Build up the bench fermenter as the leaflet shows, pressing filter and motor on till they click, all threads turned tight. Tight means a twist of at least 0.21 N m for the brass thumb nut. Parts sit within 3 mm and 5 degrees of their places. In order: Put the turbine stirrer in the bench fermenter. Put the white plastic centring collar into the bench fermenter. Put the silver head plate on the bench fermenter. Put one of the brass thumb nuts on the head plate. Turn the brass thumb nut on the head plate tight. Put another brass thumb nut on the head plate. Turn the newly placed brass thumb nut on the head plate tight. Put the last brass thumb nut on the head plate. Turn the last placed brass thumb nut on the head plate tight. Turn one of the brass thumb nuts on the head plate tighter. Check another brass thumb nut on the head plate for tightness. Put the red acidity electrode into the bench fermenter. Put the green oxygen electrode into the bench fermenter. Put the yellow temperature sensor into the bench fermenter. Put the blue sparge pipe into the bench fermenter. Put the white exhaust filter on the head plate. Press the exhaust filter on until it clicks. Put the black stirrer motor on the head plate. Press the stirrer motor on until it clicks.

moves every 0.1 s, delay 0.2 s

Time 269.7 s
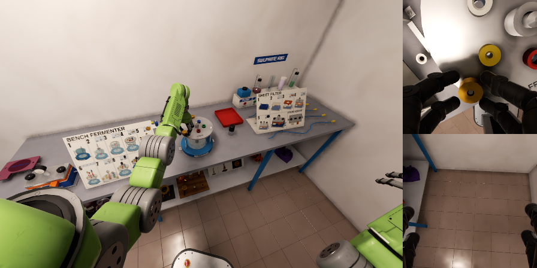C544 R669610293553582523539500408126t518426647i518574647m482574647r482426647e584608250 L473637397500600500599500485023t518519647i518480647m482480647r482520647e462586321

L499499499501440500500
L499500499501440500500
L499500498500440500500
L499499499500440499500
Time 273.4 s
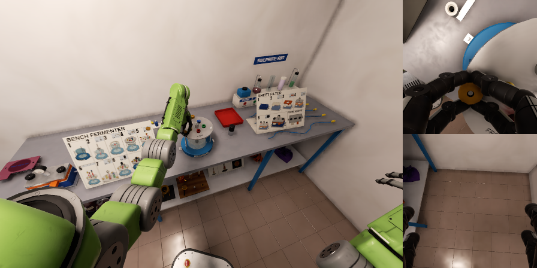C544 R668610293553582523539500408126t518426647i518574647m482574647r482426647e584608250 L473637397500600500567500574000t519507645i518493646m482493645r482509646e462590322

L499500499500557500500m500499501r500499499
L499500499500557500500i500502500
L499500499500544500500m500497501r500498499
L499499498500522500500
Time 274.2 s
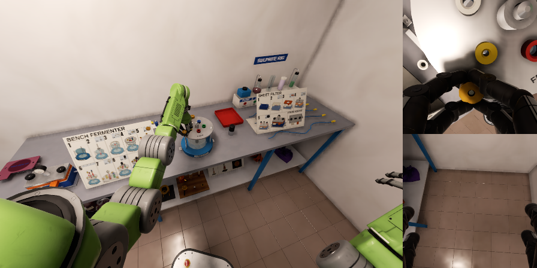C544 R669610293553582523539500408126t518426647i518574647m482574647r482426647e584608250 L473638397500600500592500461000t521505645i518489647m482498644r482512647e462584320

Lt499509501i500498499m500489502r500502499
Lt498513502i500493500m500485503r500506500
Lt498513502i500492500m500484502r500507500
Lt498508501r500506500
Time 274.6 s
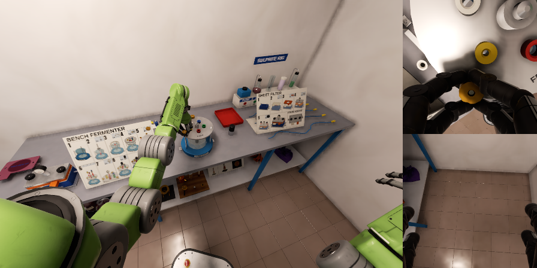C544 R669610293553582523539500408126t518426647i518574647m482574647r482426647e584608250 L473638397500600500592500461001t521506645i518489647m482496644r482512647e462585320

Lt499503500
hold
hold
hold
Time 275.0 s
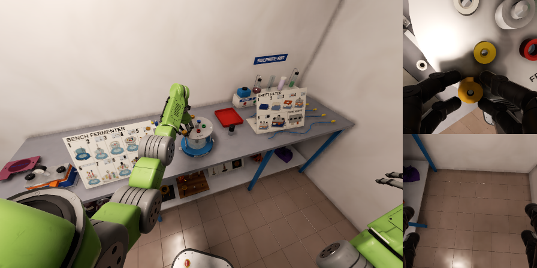C544 R669610293553582523539500408126t518426647i518574647m482574647r482426647e584608250 L473638397500600500592500461022t519519647i518481647m482481646r482519646e462585321

hold
L499489499t500506500i500494500m500495500r500506500
L501479496501500500500t500509500i500491500m500491500r500509500
L509472485504500500500
L518474472508500500500
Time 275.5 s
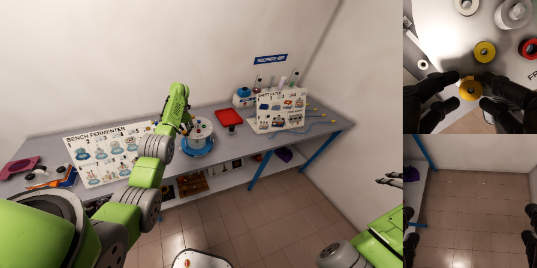C544 R669610293553582523539500408126t518426647i518574647m482574647r482426647e584608250 L473633397500600501592500461031t519524647i518477647m482477646r482523646e462582320

Re500499501 L523485461511500500500e508528458
L525498455512500499500
L525508452512500498500
L524513451512500497500
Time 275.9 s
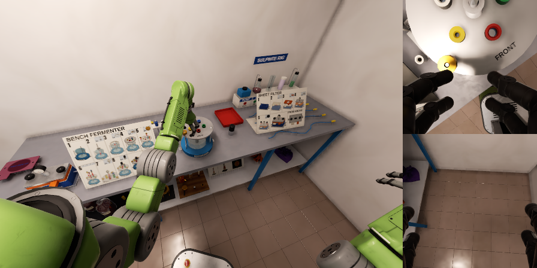C544 R668609293553582522539500408126t518426647i518574647m482574647r482426647e584607250 L482626383501599516592506461040t519528647i518472647m482472646r482528646e465592303

L521518449512500496500
L520521445513500495500
L518524442514500494500
L514527440514500492500
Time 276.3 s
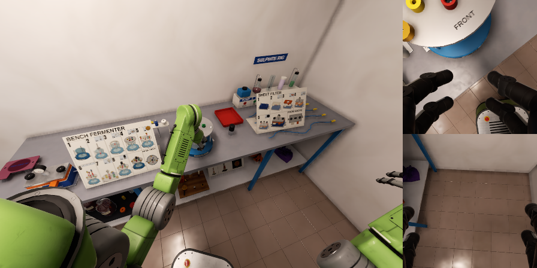C544 R669609294553582523539500408126t518426647i518574647m482574647r482426647e584607250 L492633362506593536592508463040t519528647i518472647m482472646r482528646e463610277

L511529440514501491500
L507529442514502490500
L504528446513502490500
L501525454510501491500
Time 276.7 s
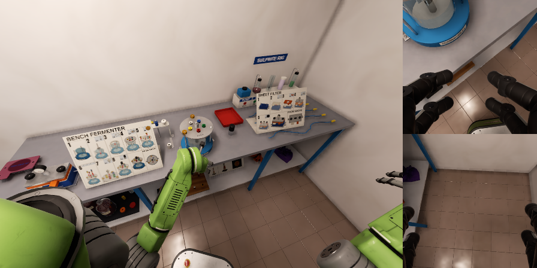C544 R669609294553582523539500408126t518426647i518574647m482574647r482426647e584607251 L498642342515584553593506464040t519528647i518472647m482472646r482528646e454623254

L500519465507501492500
L499510481
L500504494501501498500
hold
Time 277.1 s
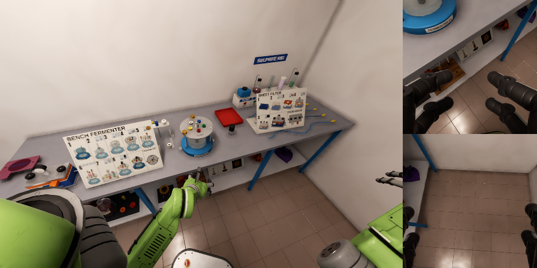C544 R669609294553582523539500408126t518426647i518574647m482574647r482426647e585607251 L499651325525573563593500463040t519528647i518472647m482472646r482528646e434627230

hold
hold
L498499499
L498500500
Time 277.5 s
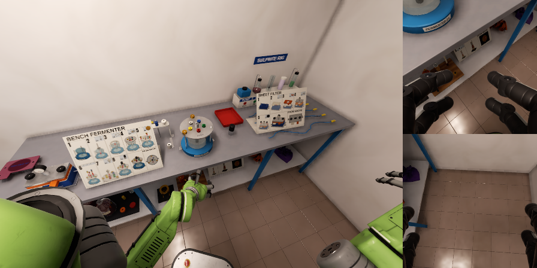C544 R669609294553582523539500408126t518426647i518574647m482574647r482426647e584607251 L499652325526573563593500462040t519528647i518472647m482472646r482528646e434627229

hold
hold
hold
B500502500
B499506501
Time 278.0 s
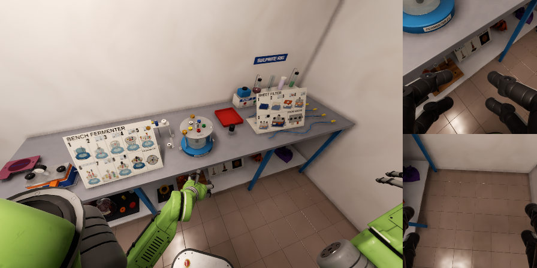C544 R669609294553582523539500408126t518426647i518574647m482574647r482426647e584607251 L499652325526573563593500462040t519528647i518472647m482472646r482528646e434627229

B498513503
B497519504
B496525505
B495531507
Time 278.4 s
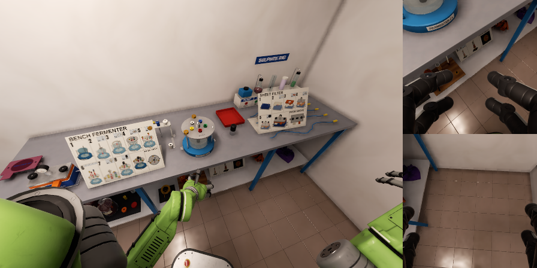C544 R668609294552582523539500408126t518426647i518574647m482574647r482426647e583607251 L498652325526573563593500462040t519528647i518472647m482472646r482528646e432627229

B494537508
B494542509
B493546510
B492551511
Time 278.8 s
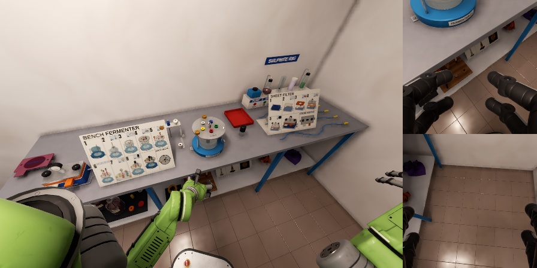C544 R668609294553582523539500408126t518426647i518574647m482574647r482426647e584607251 L498652325526573563593500462040t519528647i518472647m482472646r482528646e433627229

B491556511
B491560512
B490563513
B489566514
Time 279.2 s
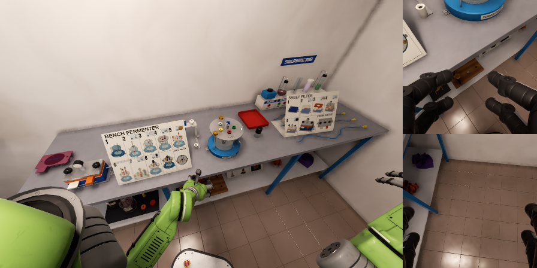C544 R668609294553582523539500408126t518426647i518574647m482574647r482426647e587607250 L498652325526573563593500462040t519528647i518472647m482472646r482528646e436627229

B489568515
B489570515
B489572515
B488573515
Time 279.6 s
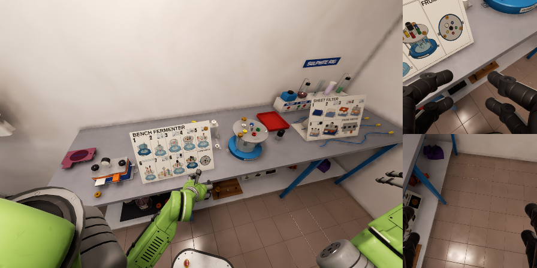C544 R669609294553582523539500408126t518426647i518574647m482574647r482426647e588607250 L499652325526573563593500462040t519528647i518472647m482472646r482528646e438627229

B488573516
B488573516
B488573515
B488572515
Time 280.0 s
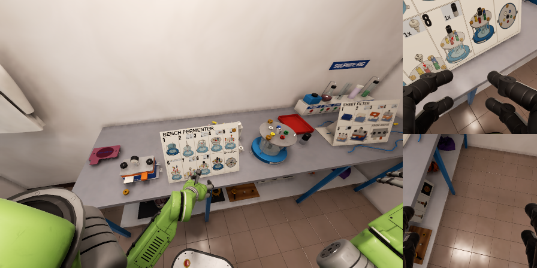C544 R669609294553582523539500408126t518426647i518574647m482574647r482426647e589607250 L499652325526573563593500462040t519528647i518472647m482472646r482528646e438627229

B489570515
B490567514
B490565513
B490563513
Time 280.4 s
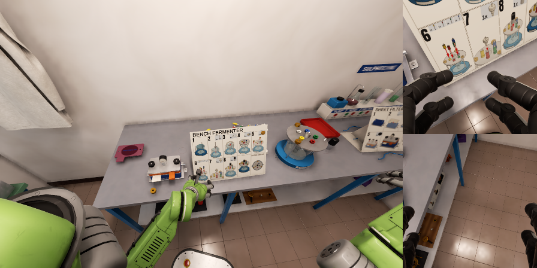C544 R669609294553582523539500408126t518426647i518574647m482574647r482426647e585607251 L499652325526573563592500462040t519528647i518472647m482472646r482528646e435627229

B490559513
B491554512
B492550510
B493546509
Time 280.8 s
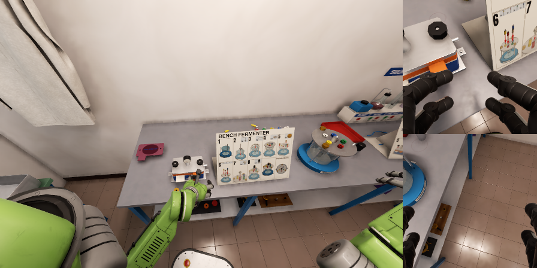C544 R669608294553582523539500408126t518426647i518574647m482574647r482426647e585607250 L499652325526573563592500462040t519528647i518472647m482472646r482528646e435627229

B494540509
B495535508
B496529506
B496524505
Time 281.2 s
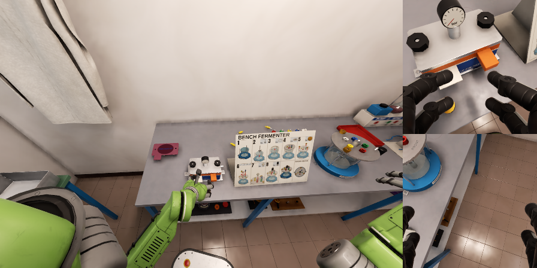C544 R669608294553582523539500408126t518426647i518574647m482574647r482426647e585607251 L499652325526573563592500462040t519528647i518472647m482472646r482528646e435627229

B497518504
B498511502
B499505501
hold
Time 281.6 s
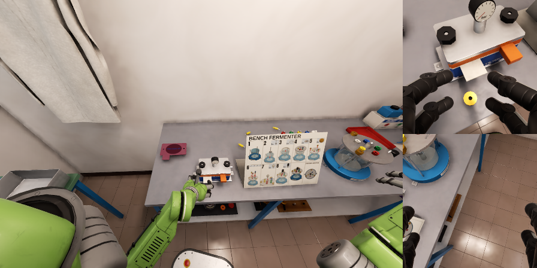C544 R669608294553582523539500408126t518426647i518574647m482574647r482426647e586607251 L499652325526573563592500462040t519528647i518472647m482472646r482528646e435627229

hold
hold
hold
hold
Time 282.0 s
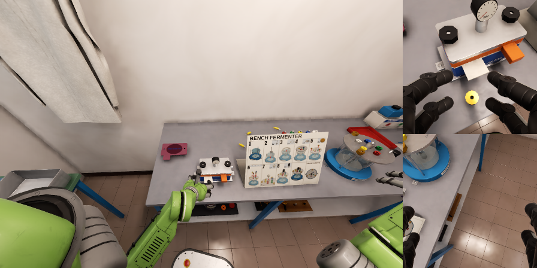C544 R669609294553582523539500408126t518426647i518574647m482574647r482426647e584607251 L499652325526573563593500462040t519528647i518472647m482472646r482528646e433627229

L499506500
L501512500
L503516500500501500500
L503516500
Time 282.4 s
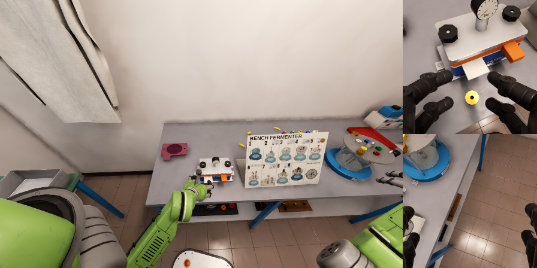C544 R669609294553582523539500408126t518426647i518574647m482574647r482426647e585607251 L499654325526573563593500462040t519528647i518472647m482472646r482528646e434627229

L502511500
Re500499500 Le501507501
hold
hold
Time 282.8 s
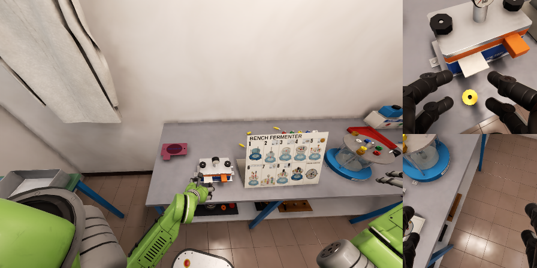C544 R669609294553582523539500408126t518426647i518574647m482574647r482426647e584607251 L500659325526573563592500461040t519528647i518472647m482472646r482528646e434628229

hold
hold
L499514498
L499529497
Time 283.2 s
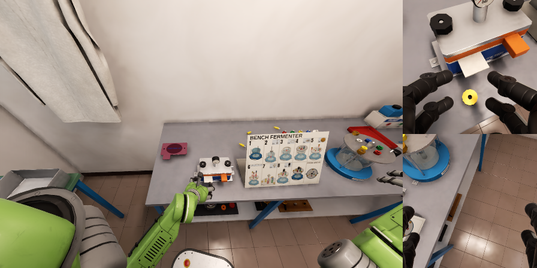C544 R669608294553582523539500408126t518426647i518574647m482574647r482426647e584606251 L500658325526573563592500461040t519528647i518472647m482472646r482528646e434629230

L500533500
L501528503
L502521506
L503515507
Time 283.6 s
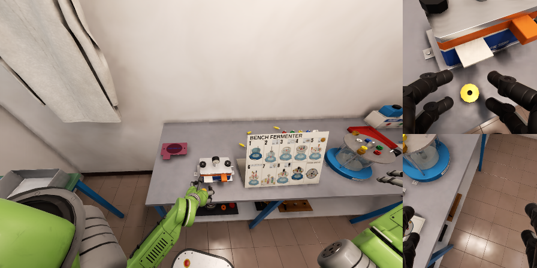C544 R669608294553582523539500408126t518426647i518574647m482574647r482426647e584606251 L501670326526573563592500461040t519528647i518472647m482472646r482528646e433631229

L503510508
L502506507
L501503504
hold
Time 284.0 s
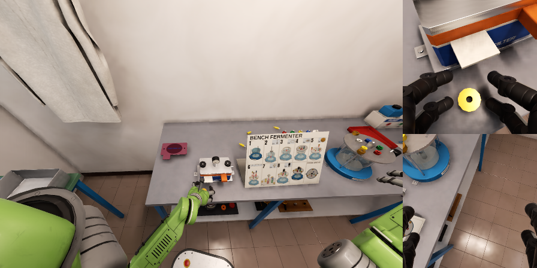C544 R669608294553582523539500408126t518426647i518574647m482574647r482426647e584606251 L502675329526573563592500461040t519528647i518472647m482472646r482528646e436633231

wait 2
Lm500508502r500492502
Lm500514498r500486498
Lm500515497r500485497
Lm500516495r500484495
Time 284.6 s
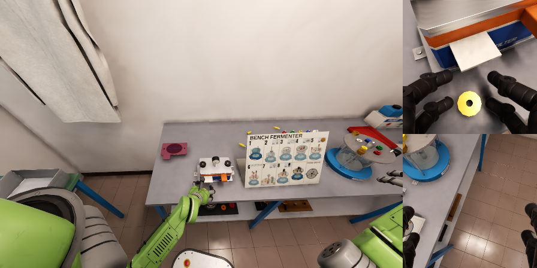C544 R669608294553582523539500408126t518426647i518574647m482574647r482426647e584606251 L503675329526573563592500461040t519528647i518472647m482475647r482525648e436633231

Lm500517494r500483494
hold
Lm500516494
hold
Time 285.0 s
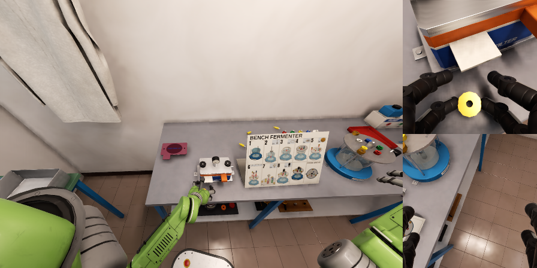C544 R669608294553582523539500408126t518426647i518574647m482574647r482426647e584606251 L503676329526573563592500461040t519528647i518472647m482481646r482520646e436633231

hold
L497494495
L495488490
L493478487
L494468487
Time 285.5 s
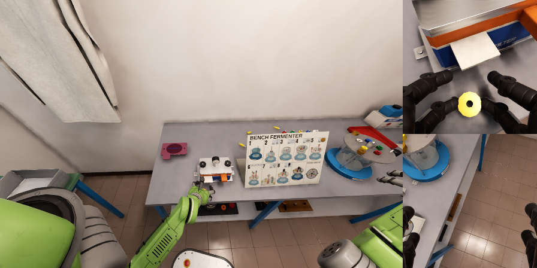C544 R669608294553582523539500408126t518426647i518574647m482574647r482426647e584606250 L502674328526573563592500461040t519528647i518472647m482481646r482520646e436633231

L498458495500498499500
L503451505500496500500
L508449513500494500500
L512450518500492500500
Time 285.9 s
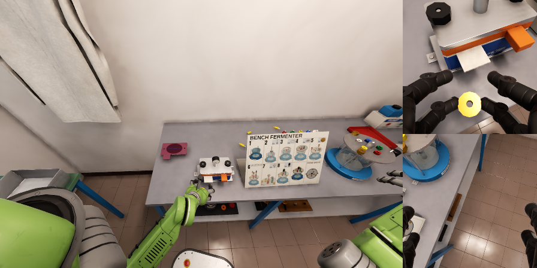C544 R669608294553582523539500408126t518426647i518574647m482574647r482426647e584606251 L501660325526573563593499463040t519528647i518472647m482481646r482520646e433629229

L515453523500490500500
L517455527500489500500
L519458529500487500500
L520461530500486500500
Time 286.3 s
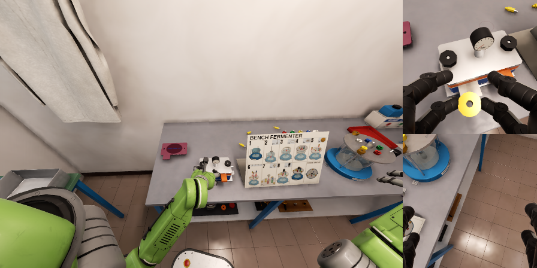C544 R669608294553582523539500408126t518426647i518574647m482574647r482426647e584606250 L507637335516573567597500476040t519528647i518472647m482481646r482520646e448628246

L518468529500487500500
L515476525500490500500
L508486514500494500500
hold
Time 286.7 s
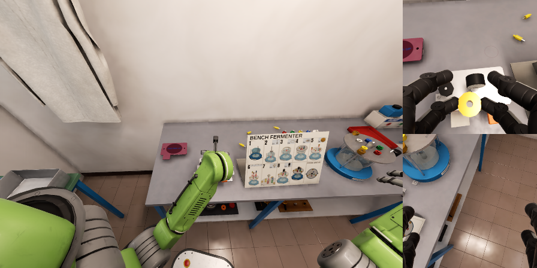C544 R668608294553582523539500408126t518426647i518574647m482574647r482426647e584606250 L514624348504573568600500495040t519528647i518472647m482481646r482520646e465621262

hold
L498499498
hold
B500498500
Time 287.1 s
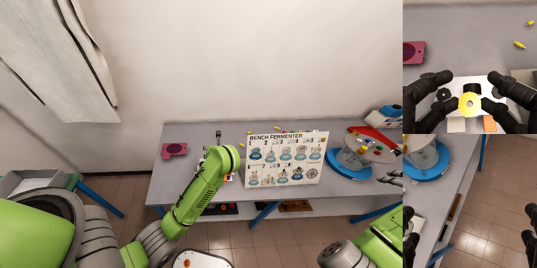C544 R668608294553582523539500408126t518426647i518574647m482574647r482426647e584606250 L515623349502573568600500497040t519528647i518472647m482481646r482520646e466620263

B500495501
B501491501
B501487502
B502483502
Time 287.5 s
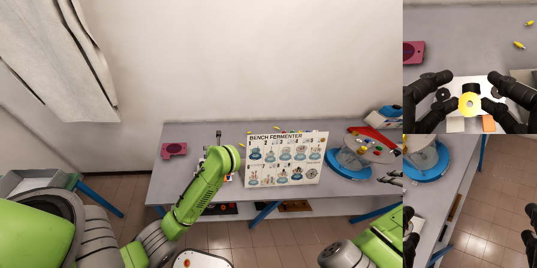C544 R669608294553582523539500408126t518426647i518574647m482574647r482426647e584606250 L515623349503573568600500497040t519528647i518472647m482481646r482520646e467620263

B502480503
B502477503
B502473504
B502469504
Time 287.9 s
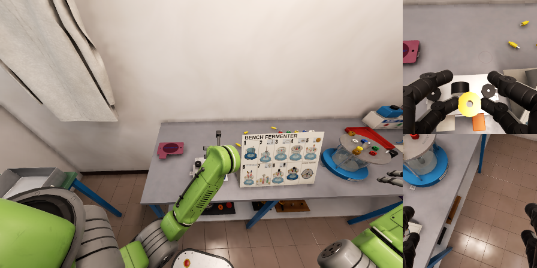C544 R669608294553582523539500408126t518426647i518574647m482574647r482426647e584606250 L515623349503573568600500497040t519528647i518472647m482481646r482520646e467620263

B503466505
B503463505
B504460506
B504457506
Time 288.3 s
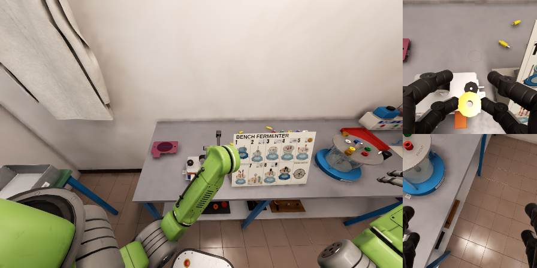C544 R669608294553582523539500408126t518426647i518574647m482574647r482426647e585606250 L515623349503573568600500497040t519528647i518472647m482481646r482520646e467620263

B504455506
B504451506
B504449507
B505447508
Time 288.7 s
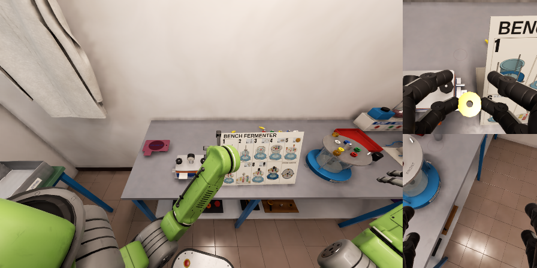C544 R669608294553582523539500408126t518426647i518574647m482574647r482426647e585606250 L515623349503573568600500497040t519528647i518472647m482481646r482520646e467620263

B505445508
B505442508
B505440508
B506439508
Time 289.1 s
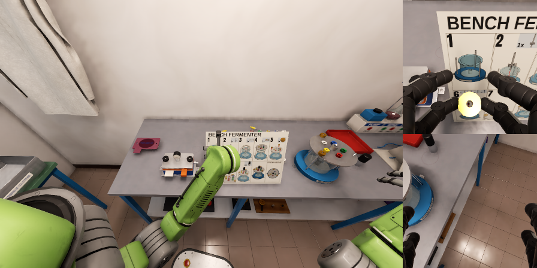C544 R669608294553582523539500408126t518426647i518574647m482574647r482426647e581606251 L515623349503573568600500497040t519528647i518472647m482481646r482520646e464620264

B506438508
B506436509
B505435509
B506435509
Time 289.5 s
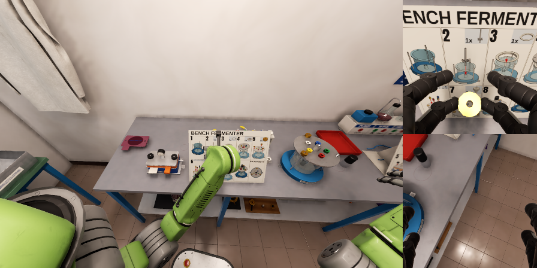C544 R669608294553582523539500408126t518426647i518574647m482574647r482426647e584606250 L515623349502573568600500497040t519528647i518472647m482481646r482520646e467620263

B506435509
B506434509
B506433509
B506433510
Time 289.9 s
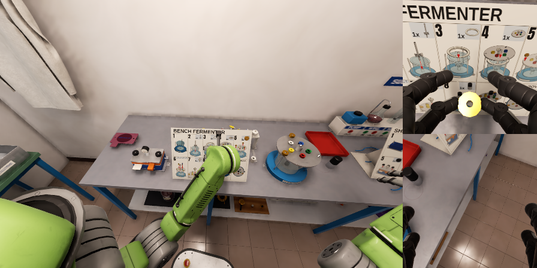C544 R669608294553582523539500408126t518426647i518574647m482574647r482426647e581606251 L515623349502573568600500497040t519528647i518472647m482481646r482520646e463620264

B506434510
B506434509
B506435509
B505436509
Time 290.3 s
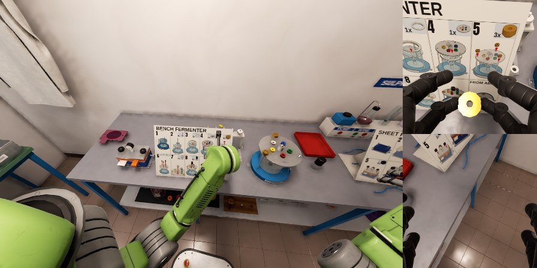C544 R668608294553582523539500408126t518426647i518574647m482574647r482426647e584606250 L515623349502573568600500497040t519528647i518472647m482481646r482520646e466620263

B505437509
B506438508
B506440508
B505441508
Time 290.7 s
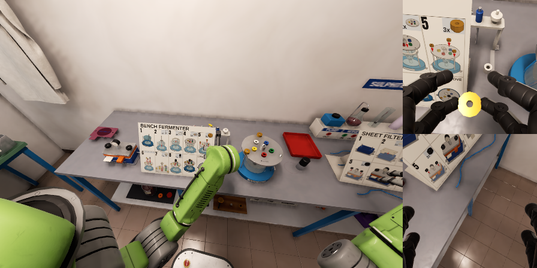C544 R668608294553582523539500408126t518426647i518574647m482574647r482426647e584606251 L515622349502573568600500497040t519528647i518472647m482481646r482520646e466620264

B505443508
B505445508
B505448507
B504450507
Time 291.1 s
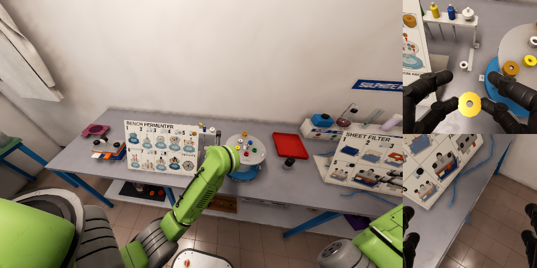C544 R668608294553582523539500408126t518426647i518574647m482574647r482426647e581606250 L515623349502573568600500497040t519528647i518472647m482481646r482520646e463620264

B504453506
B504455506
B504458506
B503461506
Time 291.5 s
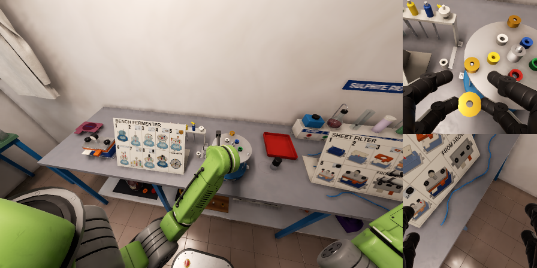C544 R668608294553582523539500408126t518426647i518574647m482574647r482426647e581606250 L515623349502573568600500497040t519528647i518472647m482481646r482520646e464620264

B503465505
B503468504
B502471504
B502475504
